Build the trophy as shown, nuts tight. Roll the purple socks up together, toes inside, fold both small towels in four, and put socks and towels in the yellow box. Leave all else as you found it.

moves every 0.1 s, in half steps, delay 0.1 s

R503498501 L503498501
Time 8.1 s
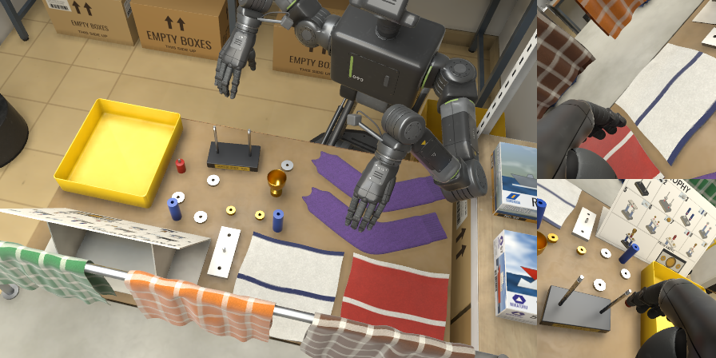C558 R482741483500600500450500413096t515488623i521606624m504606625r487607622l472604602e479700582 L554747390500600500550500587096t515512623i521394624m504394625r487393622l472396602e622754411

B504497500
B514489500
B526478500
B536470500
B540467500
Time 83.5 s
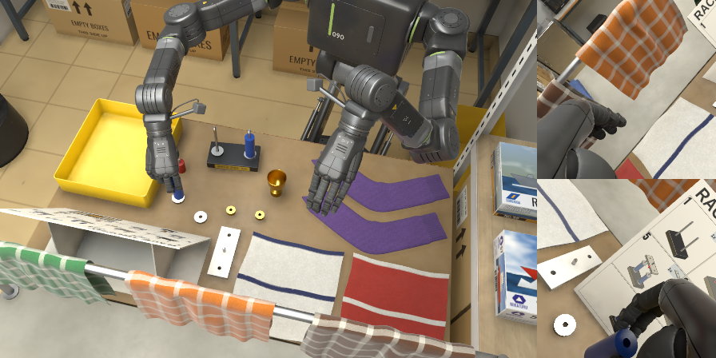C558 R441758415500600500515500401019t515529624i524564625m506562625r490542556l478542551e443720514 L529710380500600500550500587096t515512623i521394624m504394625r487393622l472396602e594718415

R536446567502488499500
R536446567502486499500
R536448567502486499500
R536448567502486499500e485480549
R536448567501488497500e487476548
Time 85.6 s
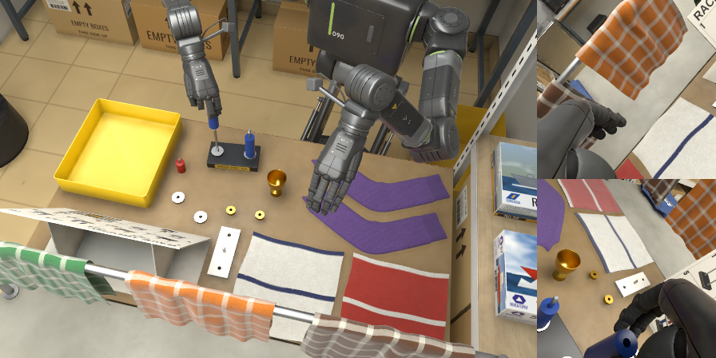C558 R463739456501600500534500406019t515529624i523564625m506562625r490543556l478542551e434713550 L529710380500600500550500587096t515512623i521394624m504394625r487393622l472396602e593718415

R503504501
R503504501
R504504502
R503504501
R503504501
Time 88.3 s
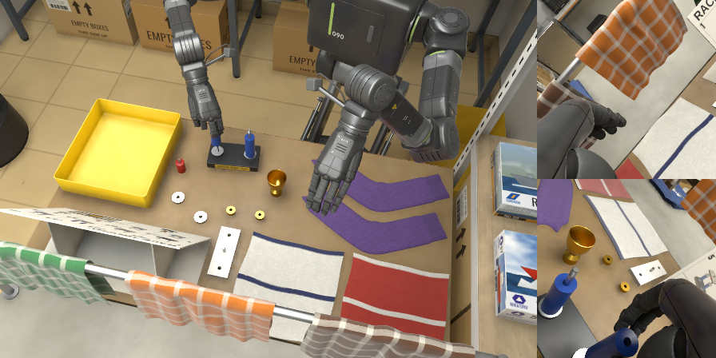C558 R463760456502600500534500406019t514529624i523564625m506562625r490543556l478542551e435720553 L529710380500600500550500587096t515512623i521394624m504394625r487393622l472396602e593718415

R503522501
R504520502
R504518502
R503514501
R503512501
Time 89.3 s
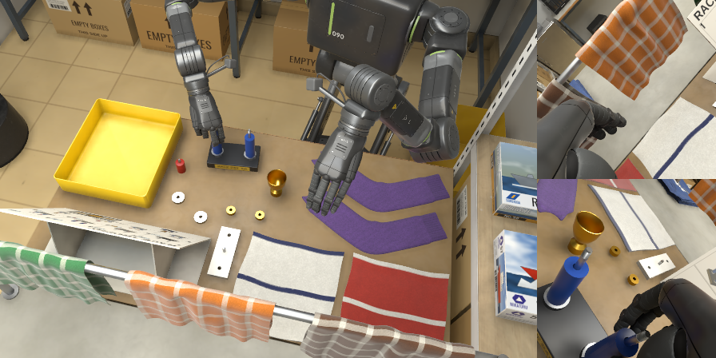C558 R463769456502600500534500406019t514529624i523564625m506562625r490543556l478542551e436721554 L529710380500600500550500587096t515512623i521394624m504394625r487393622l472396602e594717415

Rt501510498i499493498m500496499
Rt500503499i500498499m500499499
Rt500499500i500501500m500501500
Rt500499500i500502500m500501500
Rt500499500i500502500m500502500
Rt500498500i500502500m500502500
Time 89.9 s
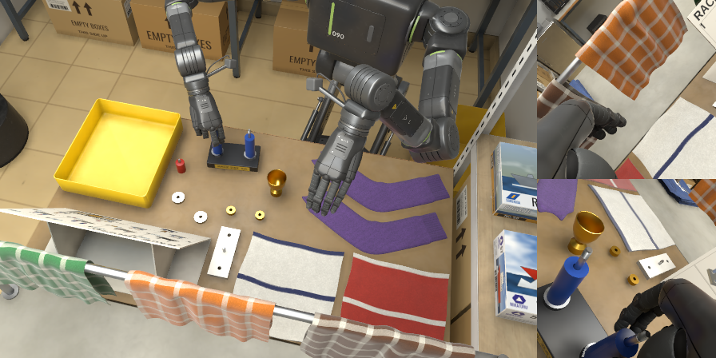C558 R463769456502600500534500406022t514527624i523566625m506563626r490543556l478542551e436721554 L529710380500600500550500587096t515512623i521394624m504394625r487393622l472396602e594717415

Rt501495500i500505500m500507500r500499501l500499501
Rt501490500i500509500m500512500r500499502
Rt501493500i500508500r500498506l501498505
Rr500499504l501499504
Rl501498504
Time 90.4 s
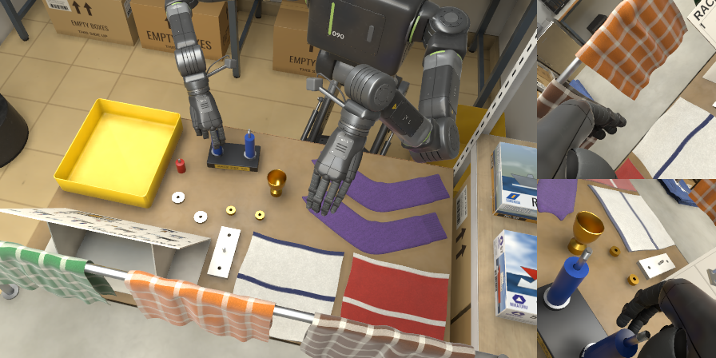C558 R463768456502600500534499406040t515519624i523574625m506575626r490541558l478540553e436721554 L529710380500600500550500587096t515512623i521394624m504394625r487393622l472396602e594717415

Rt500499500r500500502l500500504
hold
Rr500500502
Rr500500502l501500501
Rr500500502
Rr500500502
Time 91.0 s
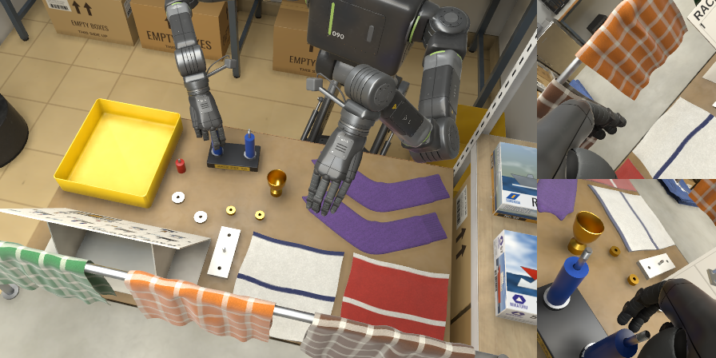C558 R463768456502600500534499406043t515518624i523576625m506576626r490541564l479539559e436721554 L529710380500600500550500587096t515512623i521394624m504394625r487393622l472396602e594717415

Rr500500502
R503492501
R503478501
R503460501
R503446501
R504438502
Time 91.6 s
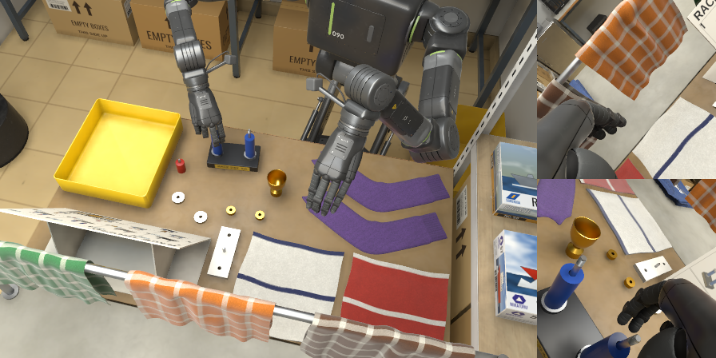C558 R463764456502600500534499406043t515518624i523576625m506576626r490541566l479539559e435721554 L529710380500600500550500587096t515512623i521394624m504394625r487393622l472396602e594717415

R503440501
R503450501
R503464501
R503478501
R503490501
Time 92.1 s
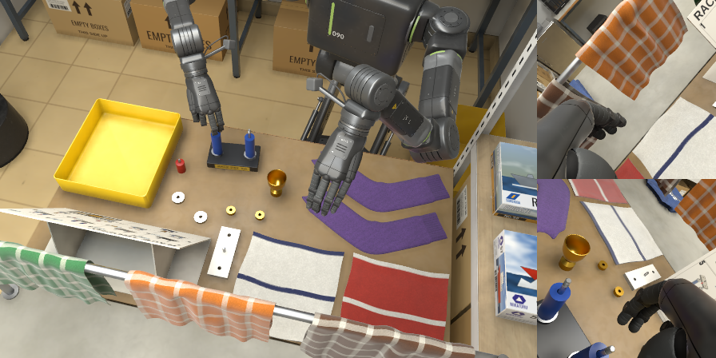C558 R463752456501600500534499406043t515518624i523576625m506576626r490541566l479539559e435717553 L529710380500600500550500587096t515512623i521394624m504394625r487393622l472396602e594717415

hold
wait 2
Rt500497501i499505501m500495498
Rt500488502i497514502m499480487
Rt500478500i495522500m499473471
Rt501476498i495520498m500475458
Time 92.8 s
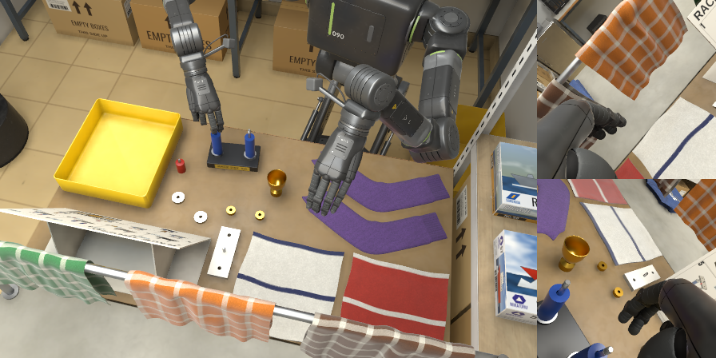C558 R463751456502600500534500406047t515513625i522582627m506568621r490541566l479539559e435717553 L529710380500600500550500587096t515512623i521394624m504394625r487393622l472396602e594717415

Rt501482497i495515496m501489467
Rm501496480
Rt500496499i498504499m501499492
hold
hold
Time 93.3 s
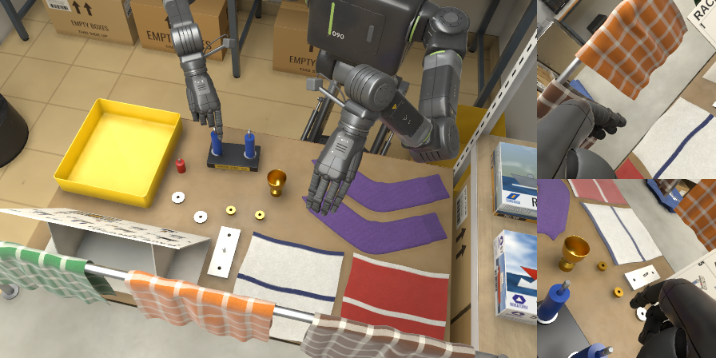C558 R463751456502600500534500406072t515488623i516606623m506544576r490541566l479539559e435717553 L529710380500600500550500587096t515512623i521394624m504394625r487393622l472396602e594717415

hold
hold
R496498493500502500500t500508502i500497501
R489498481500506500500t500513502i500492502
R479498468500510500500t500515500i500487501
R473498458500514500500t500512496i500486497
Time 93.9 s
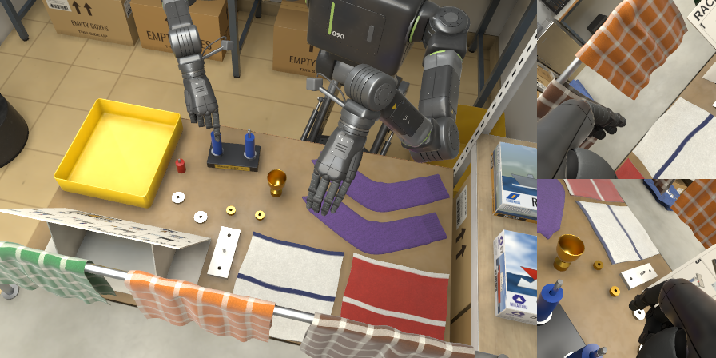C558 R461752454502600500532499405059t515497625i515600625m506544575r490541566l479539559e435717551 L529710380500600500550500587096t515512623i521394624m504394625r487393622l472396602e594717415

R466498451501518502500t500509491i500488493e501500462
R462496444499520503500t501512483i500489485e501494455
R458496441499522503500t501509489i500492490
R458496441498522501500t499503500i500496497m500500499r500500499
R459498443499522503500t499500498i500500497r500499500
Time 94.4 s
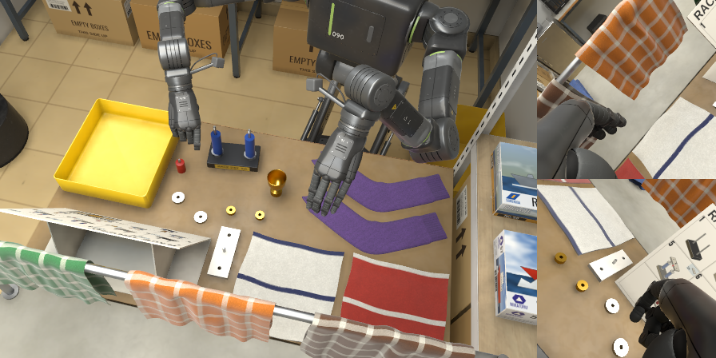C558 R451752441501600500516500401031t517515610i516580612m506544575r490541566l479539559e435717541 L529710380500600500550500587096t515512623i521394624m504394625r487393622l472396602e593718415

R459500443499520503500t499500498i500500499
R464504447499518503500t499504497i500496499m500500499r500500499l500500499
R467510452498518501500t500500498i500499497m500500501r500500501l500500501
R471518459498516501500t500500501i500499499m500500501r500501500l500500501
R475528466499514503500t500503499i500497498m500500498r500500499l500500499
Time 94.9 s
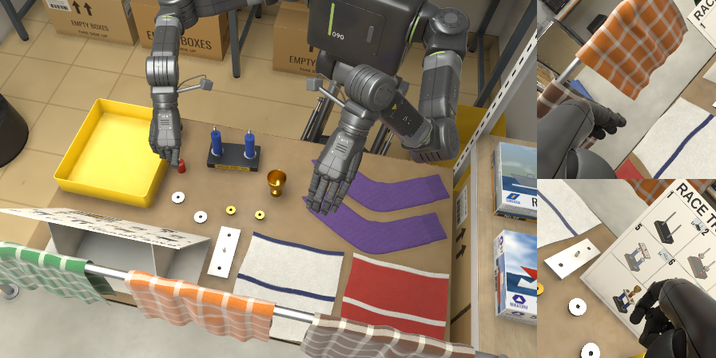C558 R441753427501600500500500400029t515516609i516577609m506544574r490540566l479539559e437718529 L529710380500600500550500587096t515512623i521394624m504394625r487393622l472396602e593718415

R481536472499510503500t500500499i500501500m499500500r500500501l501500500
R486544476500508500500t500503499i500498499m500500499r500500499l500500499
R491552485500506500500t501505499i501496499m500500497r500500497l501500497
R494558490t501506499i501493498r500500497l501500497
R498564497t501497499i500503499m500500502r500500502l500500502e506522499
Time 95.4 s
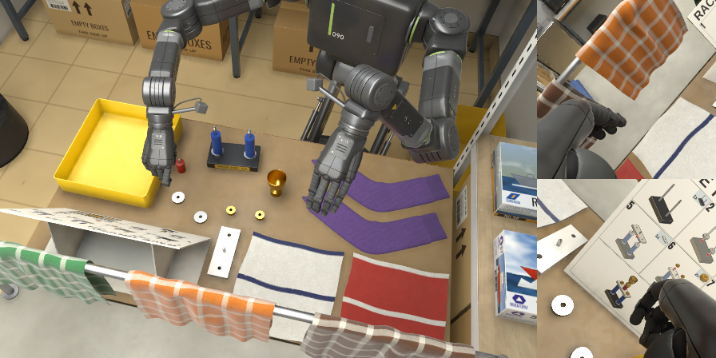C558 R436764421501600500492501400023t516521608i516574608m506544571r490540564l479539557e440722523 L529710380500600500550500587096t515512623i521394624m504394625r487393622l472396602e593718415

R500570500t500494499r500500502l500500502
R503572501r500500502
R503570501r500500501l500500501
R503558501
R502548503
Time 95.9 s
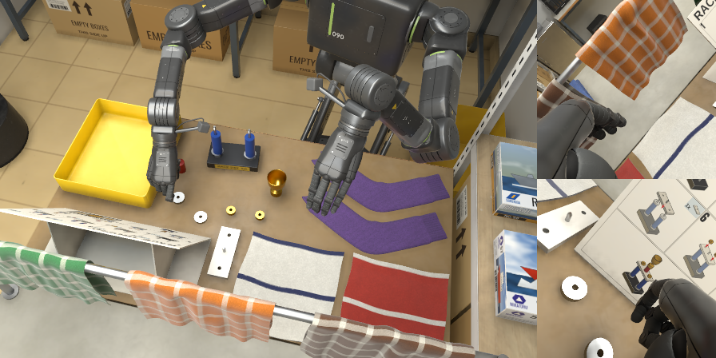C558 R436782420500600500492500400030t516516607i516578607m506544574r490540566l479539559e442728522 L529710380500600500550500587096t515512623i521394624m504394625r487393622l472396602e594718415

R501532502
R501520502
R503506501
hold
hold
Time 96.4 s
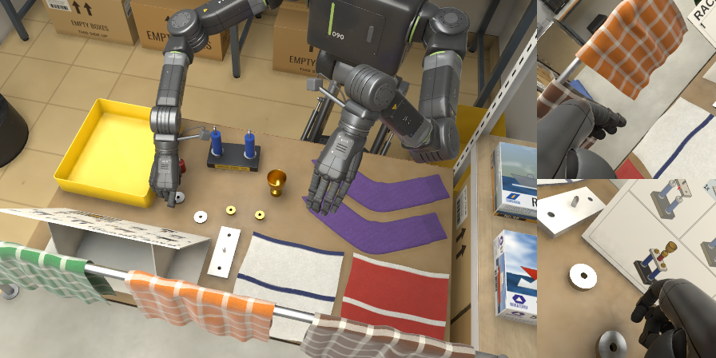C558 R436789420500600500492500400030t516516607i516578607m506544574r490540566l478539560e443732522 L529710380500600500550500587096t515512623i521394624m504394625r487393622l472396602e594718415

hold
R503502501
R503508501
R503514501
R501518502
R501518502
R501518502
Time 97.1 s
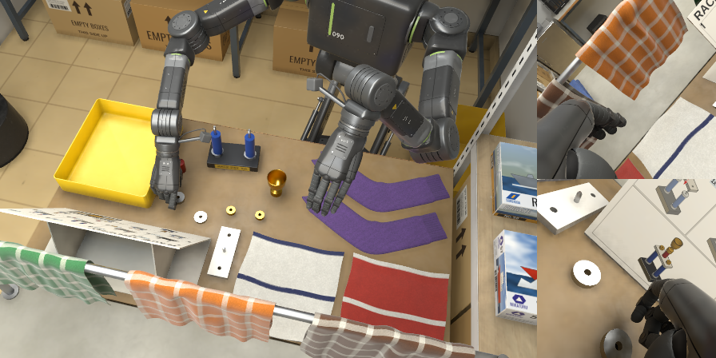C558 R436792420500600500492500400030t516516607i516578607m506544574r490540566l478539560e443734522 L529710380500600500550500587096t515512623i521394624m504394625r487393622l472396602e594718415

R503514501
R503512501
R503508501
R501504502
hold
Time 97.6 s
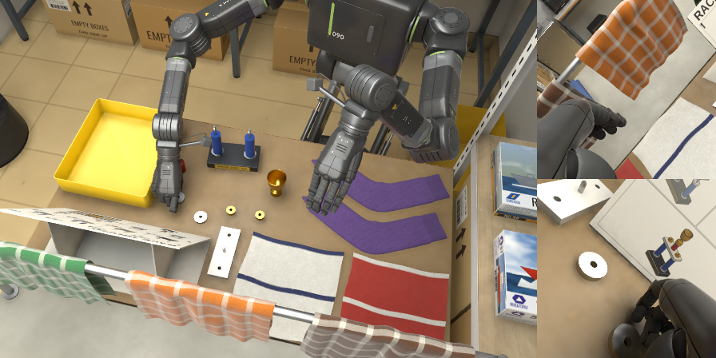C558 R436796420500600500492500400030t516516607i516578607m506544574r490540566l478539560e444735521 L529710380500600500550500587096t515512623i521394624m504394625r487393622l472396602e594718415

hold
Rt500505499i500495500
hold
Ri501495500
Rt501503500i501495500
Ri501495500
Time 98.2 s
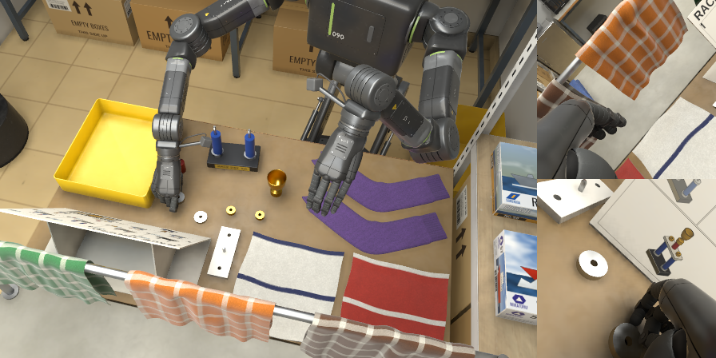C558 R436796420500600500492500400022t516521606i517573607m506544574r490540566l478539560e444736521 L529710380500600500550500587096t515512623i521394624m504394625r487393622l472396602e594718415

R503498501i500495500
Rt500502500i500495500
Rt499500500i500499500
Rt500502499i500498499m500500498r500500498l500500499
Rt500503499m500500497r500500497l501500497
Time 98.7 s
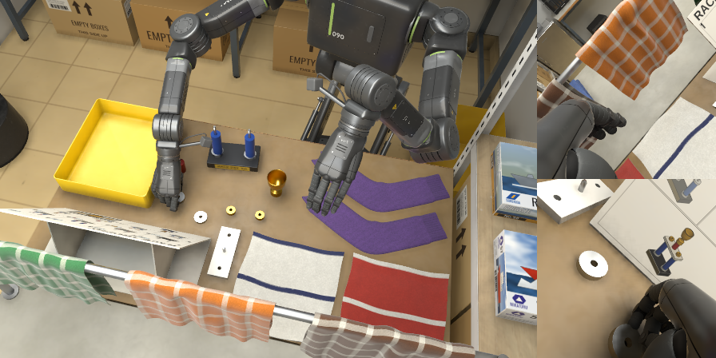C558 R436796420500600500492500400018t516522606i517568608m506544574r490540566l478539560e444736521 L529710380500600500550500587096t515512623i521394624m504394625r487393622l472396602e594718415

Rt501504499i501496499m500500497
Rm500500497r500500497l501501497
Rm500500497r500500497
Rt499503499m500500497r500500497l500500498
Rm500500497r500500497l500500498
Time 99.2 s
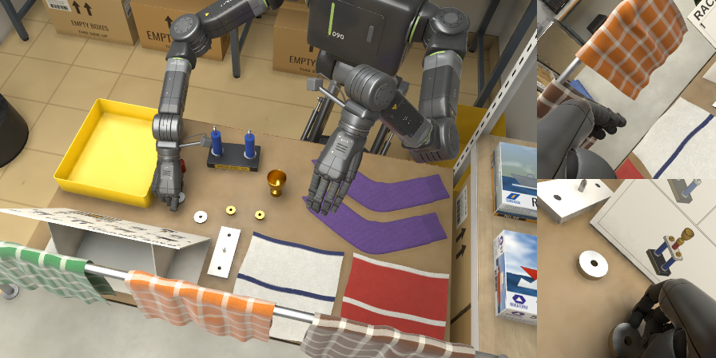C558 R436796420500600500492500400017t518524606i518568608m506544569r490540561l479540556e444736521 L529710380500600500550500587096t515512623i521394624m504394625r487393622l472396602e594718415

hold
R503494501m500500497r500501498l500501498
R503490501
R501486502
R501482502t500502499m500501499r499501499l500501499
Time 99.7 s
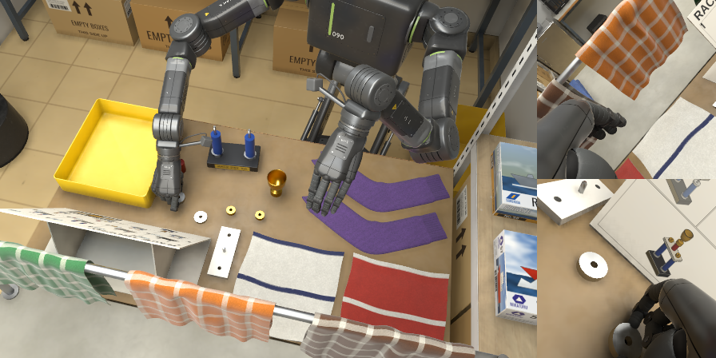C558 R436796420500600500492500400017t517524606i517569608m506544565r490541558l479541553e444735521 L529710380500600500550500587096t515512623i521394624m504394625r487393622l472396602e594718415

R501482502500502500500
R503480501
R503478501
R503472501e494484501
R501464502e493478500
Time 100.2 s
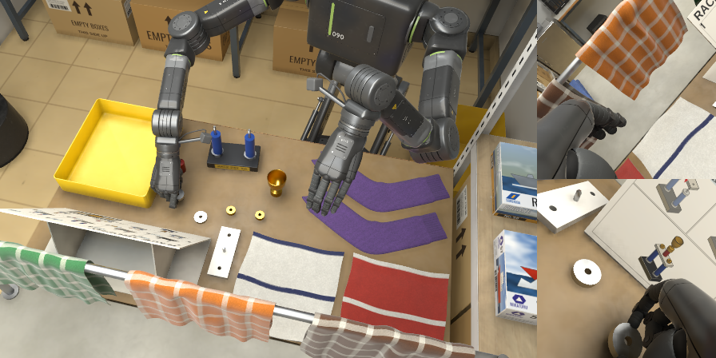C558 R436791420500600500492500400017t517524606i517569608m506545564r490542558l478541552e444734522 L529710380500600500550500587096t515512623i521394624m504394625r487393622l472396602e594718415

R501452502
R505440504500498500500
R506430506500494500500
R510426513500488500500
R516426519500480500500
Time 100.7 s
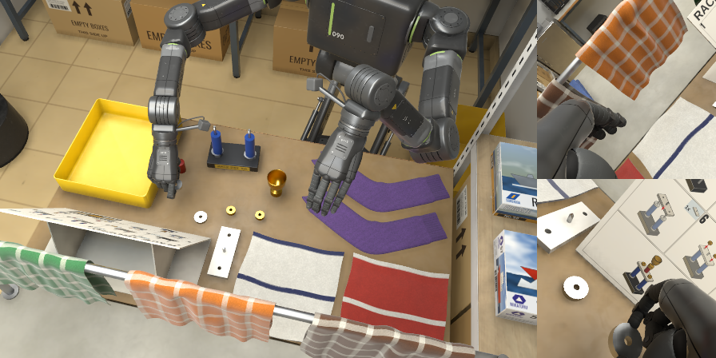C558 R436778421500600500494500400017t517524606i517569608m506545564r490542558l478541552e441728523 L529710380500600500550500587096t515512623i521394624m504394625r487393622l472396602e594718415

R524428528500474500500
R525432534500468500500
R530436538500464500500
R530440538500464500500
R533448543502470499500
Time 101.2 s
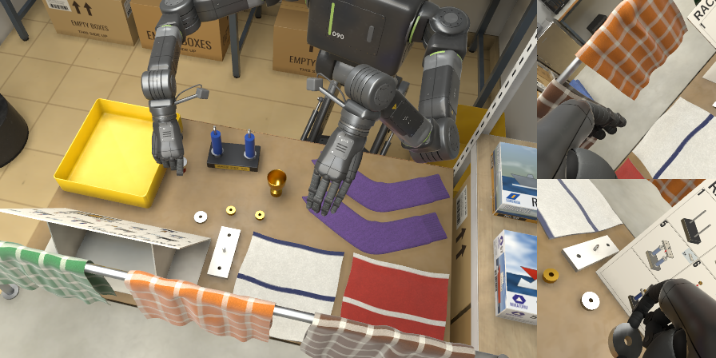C558 R442762429500600499519500402017t517524606i517569608m506545564r490542558l478541552e438722529 L529710380500600500550500587096t515512623i521394624m504394625r487393622l472396602e594718415

R539458549502476499500e490484534
R544472558502484499500e489486544
R547484563500490500500e490490553
R551494565
R551498565
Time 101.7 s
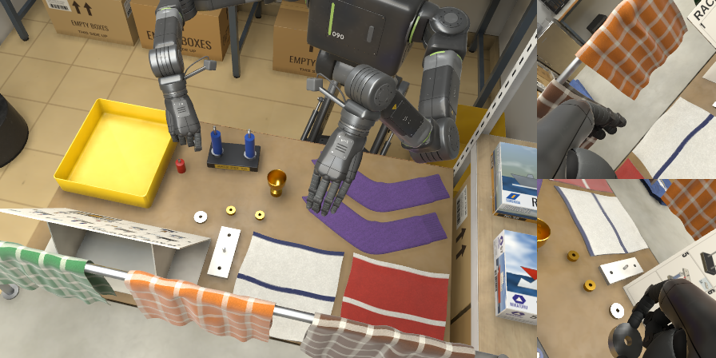C558 R452754442499600500535500406017t517524606i517569608m506545564r490542558l478541552e436719539 L529710380500600500550500587096t515512623i521394624m504394625r487393622l472396602e594718415

R549498562
R543500556
R531504540
R521510527
R513514513
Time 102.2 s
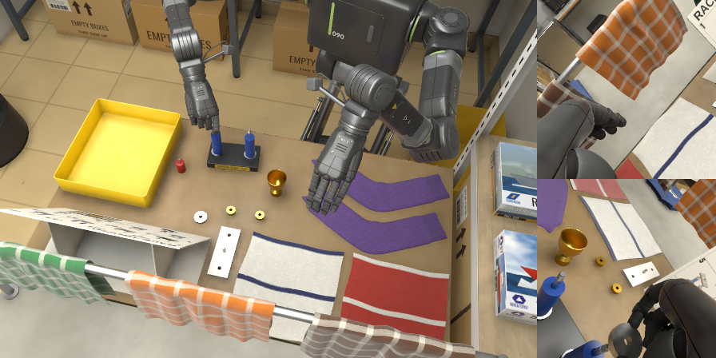C558 R461755455499600499535500406017t517524606i517569608m506545564r490542558l478541552e435718551 L529710380500600500550500587096t515512623i521394624m504394625r487393622l472396602e593718415

R508512505
R503506501
hold
hold
hold
R503500501
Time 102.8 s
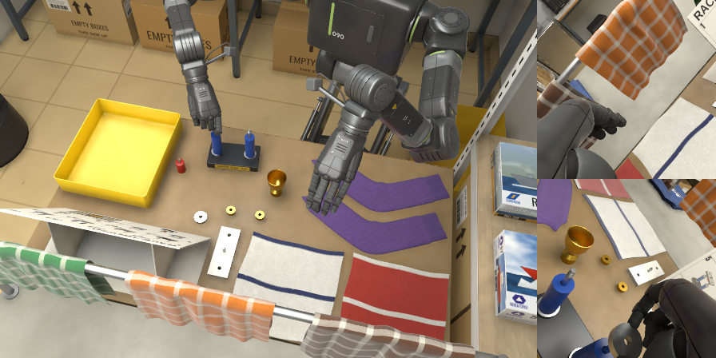C558 R462758456500600500535500406017t517524606i517569608m506545564r490542558l478541552e435719553 L529710380500600500550500587096t515512623i521394624m504394625r487393622l472396602e593718415

R503504501
R503506501
R503504501
R503504501
R503504501
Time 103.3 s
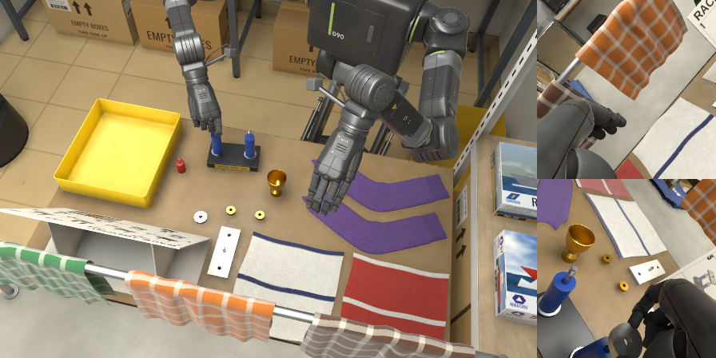C558 R462759456500600500535500406017t517524606i517569608m506545564r490542558l478541552e435719553 L529710380500600500550500587096t515512623i521394624m504394625r487393622l472396602e593718415

R503506501
R503506501
R503506501
R503508501
R503510501
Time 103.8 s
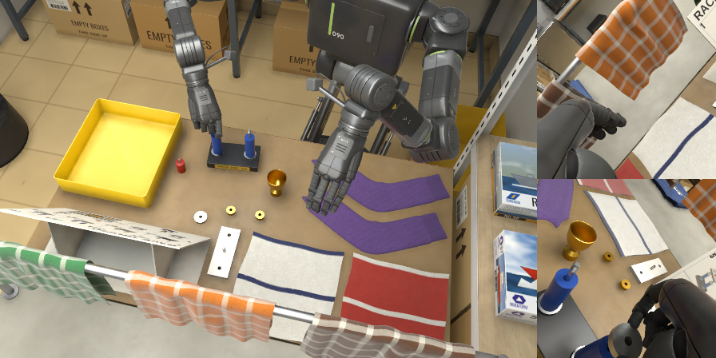C558 R462761456500600500535500406017t517524606i517569608m506545564r490542558l478541552e435720553 L529710380500600500550500587096t515512623i521394624m504394625r487393622l472396602e593718415

R503512501
R503514501
R503514501
R503510501
R503504501
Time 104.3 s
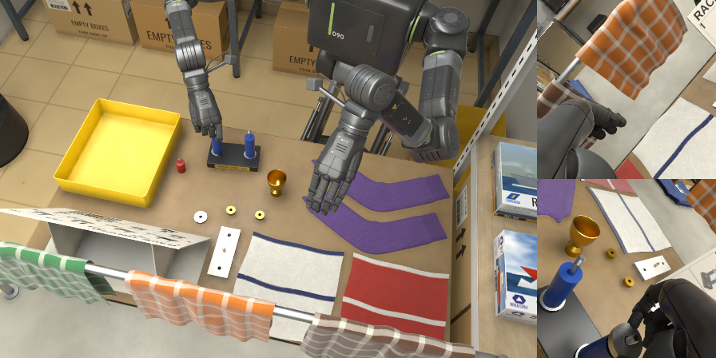C558 R462765456500600500535500406017t517524606i517569608m506545564r490542558l478541552e435721554 L529710380500600500550500587096t515512623i521394624m504394625r487393622l472396602e593718415

R503500501
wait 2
Rt500501500i500497499
Rt501500500i500499500
Rt500499500i500501500
Rt499498500i500502500
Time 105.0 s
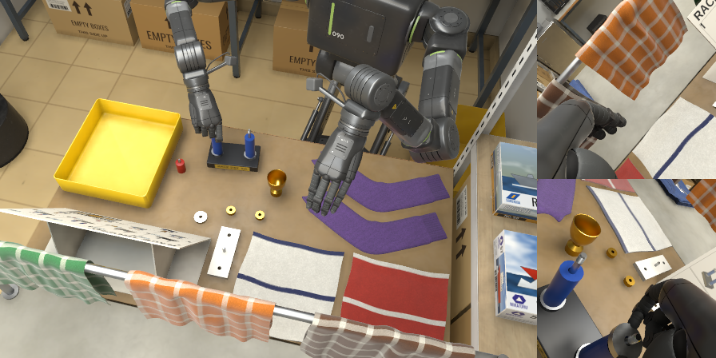C558 R462765456500600500535500406017t517524607i517569608m506545564r490542558l478541552e435721554 L529710380500600500550500587096t515512623i521394624m504394625r487393622l472396602e593718415

Rt499497500i500502500
Rt499497500i500503499
Rt499494500i499507499m500499504r500500502l500499502
Rm500500506r500500504l501497503
Rm500500506r500499503l501498503
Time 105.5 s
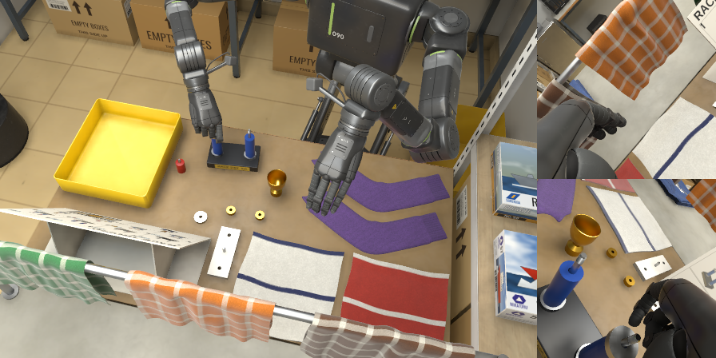C558 R462765456500600500535500406024t516520607i517574608m506544565r490541558l478541553e435721554 L529710380500600500550500587096t515512623i521394624m504394625r487393622l472396602e593718415

Rm500500505r500500502l500500502
Rm500499504r500500502l500500502
hold
Rr500500502l500500502
Rm500500501r500500502l501500502
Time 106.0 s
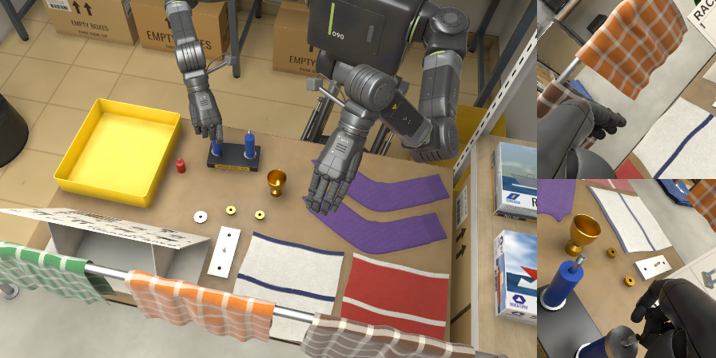C558 R462765456500600500535500406029t516516607i516578607m506543574r490541563l478539557e435721554 L529710380500600500550500587096t515512623i521394624m504394625r487393622l472396602e593718415

Rr500500502
Rr500500502l501500502
R503488501
R503474501r500499501
R503456501
R502446499
R499448487500502500500
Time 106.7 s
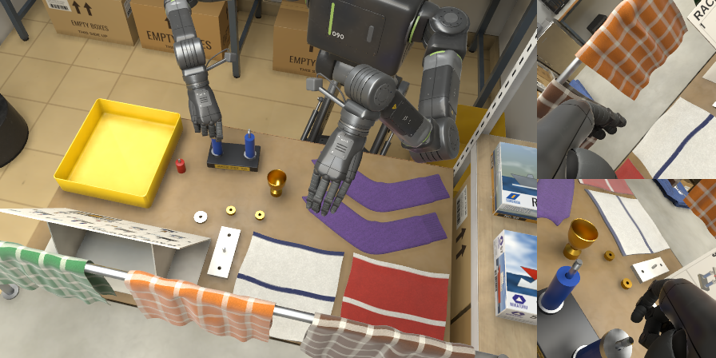C558 R462761456500600500535500406029t516516607i516578607m506543574r490540566l479539560e435720553 L529710380500600500550500587096t515512623i521394624m504394625r487393622l472396602e593718415

R496458470e497486464
R494480448500504500500
R491498433500506500500
R490508425500508500500
R489508423500508500500
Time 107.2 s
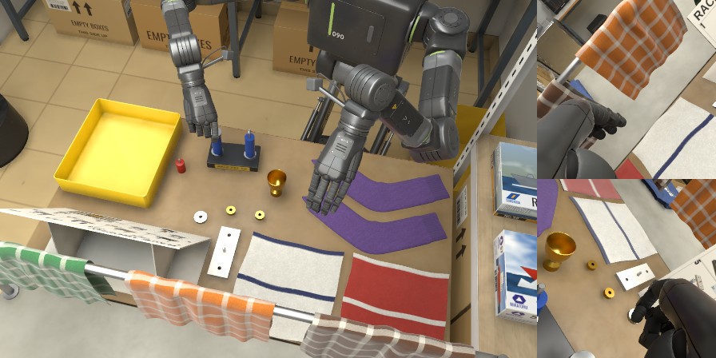C558 R461754447500600500532500405029t516516607i516578607m506543574r490540566l479539560e435719544 L529710380500600500550500587096t515512623i521394624m504394625r487393622l472396602e593718415

R490508425500508500500
R488508426499508503500
R488508426499508503500
R488510426498508501500
R490512429498508501500
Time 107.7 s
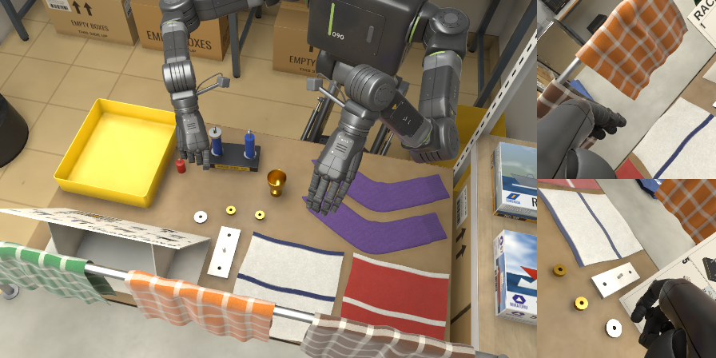C558 R457757427500600501526501403029t516516607i516578607m506543574r490540566l479539560e439721526 L529710380500600500550500587096t515512623i521394624m504394625r487393622l472396602e593718415

R491516433498508501500
R492522440498506501500e525500445
R493530449498506501500
R493538457
R497546467498504501500
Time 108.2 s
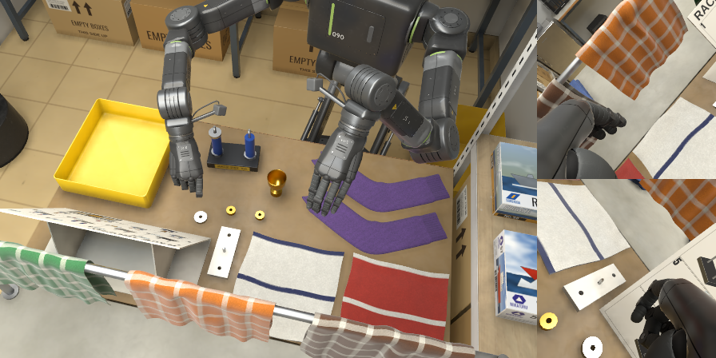C558 R454762411501600501520500402029t516516607i516578607m506543574r490540566l479539560e445722511 L529710380500600500550500587096t515512623i521394624m504394625r487393622l472396602e594717415

R497554476
R497560483
R498568492
R501568497
R501562502
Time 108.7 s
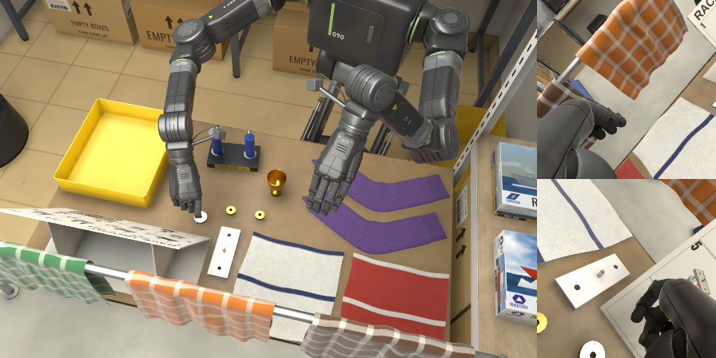C558 R453776405501600500518500402029t516516607i516578607m506543574r490540566l479539560e450728506 L529710380500600500550500587096t515512623i521394624m504394625r487393622l472396602e594718415

R504550502
R504534502
R503520501
R501508502
hold
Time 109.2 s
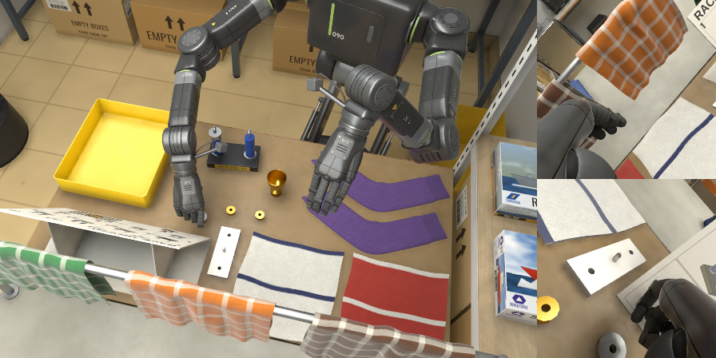C558 R453788405500600500518500402029t516516607i516578607m506543574r490540566l479539560e452734506 L529710380500600500550500587096t515512623i521394624m504394625r487393622l472396602e594718415

hold
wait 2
R501502502
R501508502
R501514502
R501518502
